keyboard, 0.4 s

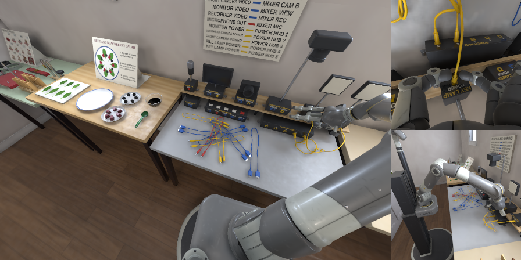R 654 582 510, -14 86 49, -89 -33 33, 15, tips 0 -20 158, 30 124 157, 0 18 160, -30 121 160. Base. Head 16 52. Camera 701, 0 79 62, 100 0 0

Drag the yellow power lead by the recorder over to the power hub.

> a11 r11 s29 x2
